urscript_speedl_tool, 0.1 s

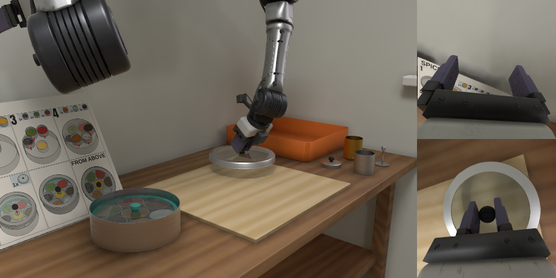R 97 343 1248, -40 80 46, 76 0 65, 29. L -389 -11 932, -84 27 47, 46 -12 88, 94. Base. Camera 429, 0 25 97, 100 0 0

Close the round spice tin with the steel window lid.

speedl(in_tool([0.029, -0.005, -0.044, 0.00, 0.00, 0.00]), a=5) # right
rq_move(205) # right
speedl(in_tool([0.000, 0.000, 0.000, 0.00, 0.00, 0.00]), a=5) # left
rq_move(0) # left
set_base([0.000, 0.000, 0.00])
